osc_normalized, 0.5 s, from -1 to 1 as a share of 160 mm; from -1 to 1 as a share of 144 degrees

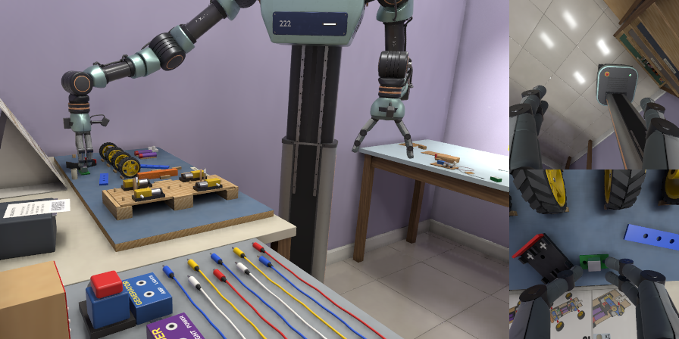R 404 -632 60, 0 0 -100, 66 75 0, 30, tips 0 -25 145, 12 23 147, -12 23 147. L 257 253 148, 0 0 -100, 0 -100 0, 126, tips 0 75 145, 12 -74 147, -12 -74 147. Base. Camera 1413 192 379, -93 -25 -27, -27 96 4

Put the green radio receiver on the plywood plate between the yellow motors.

[0.002, -0.003, -0.087, 0.000, 0.000, 0.000, 0.51, 0.000, 0.000, 0.000, 0.000, 0.000, 0.000, 0.000, 0.000, 0.000, 0.000, 0.000, 0.000, 0.000, 0.000, 0.000, -1.00, 0.000, 0.000, 0.000, 0.000, 0.000, 0.000, 0.000, 0.000, 0.000, 0.000, 0.000, 0.000]
